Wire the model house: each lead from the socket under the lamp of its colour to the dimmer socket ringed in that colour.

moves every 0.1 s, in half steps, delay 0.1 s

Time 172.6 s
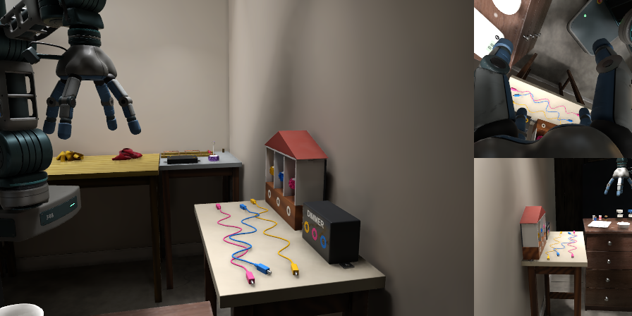C510 R426511423500600500510500599160t500407658i593500658m500593658r407500658e365463458

hold
B505500504
B517500513
B533501526
B546502536
R507502503 B552502540
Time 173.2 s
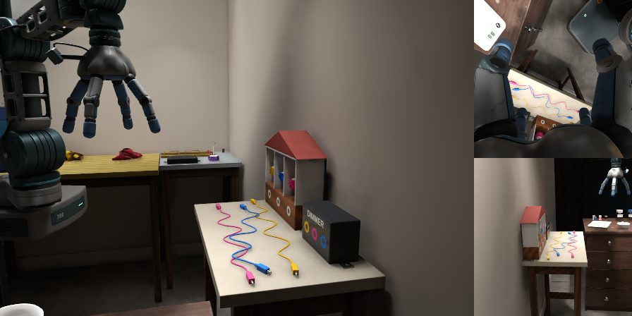C510 R439511428500600500505500600160t500407658i593500658m500593658r407500658e373463459

B551502537
B543501532
B531501523
R494498499 B515500511
hold
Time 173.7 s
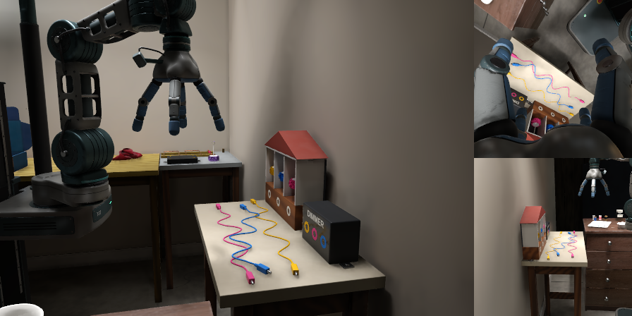C510 R469511441499600500493500600160t500407658i593500658m500593658r407500658e402463465

hold
hold
hold
hold
hold
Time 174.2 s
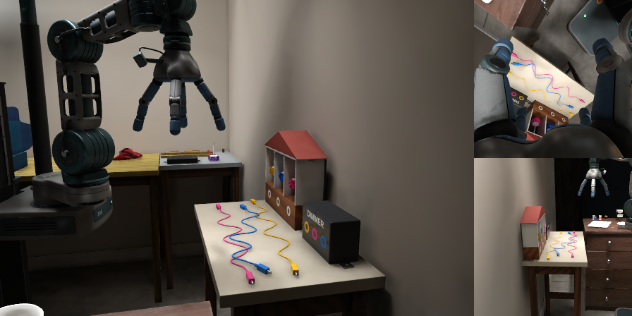C510 R468511441500600500493500600160t500407658i593500658m500593658r407500658e402463465

hold
R506502520
R512506543500498502500
R518516569500496504500
R521528585500496506500
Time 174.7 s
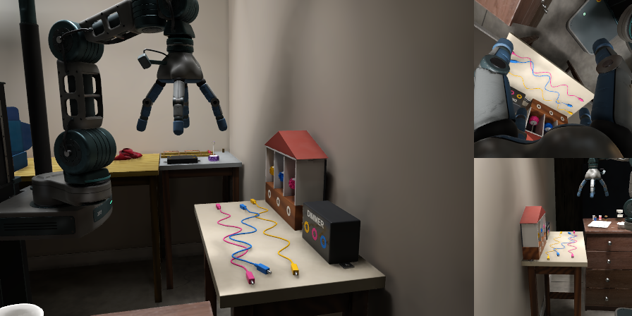C510 R470512447499600500493500600160t500407658i593500658m500593658r407500658e403463466

R521536591
R521538589498498504500
R518534573498496504500e521500486
R515532557500496504500e525502458
R512534545e522504454
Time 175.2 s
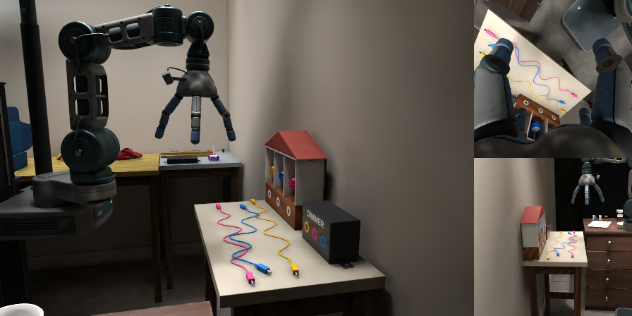C510 R475520468494600499490501599160t500407658i593500658m500593658r407500658e407463469

R512540553502498502500e524508472
R516550569500498504500e530510498
R519556581500496506500e538510519
R519556585500496504500e541506535
R521556585500496504500
